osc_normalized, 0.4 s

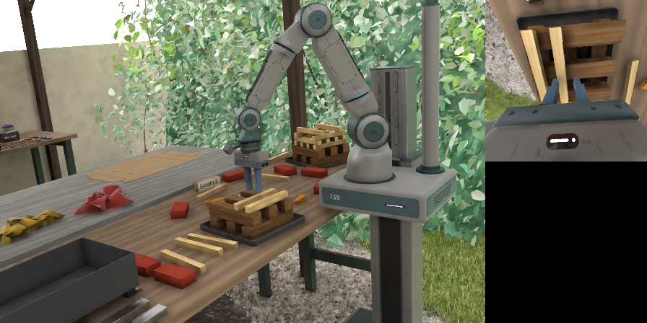R 339 -260 130, -1 0 -100, -9 -100 0, 29. Base. Camera 1495 692 585, -74 -63 -24, -63 77 -9

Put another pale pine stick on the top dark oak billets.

[-0.281, -0.444, 0.071, -0.001, -0.002, 0.066, 0.20, 0.000, 0.000, 0.000]
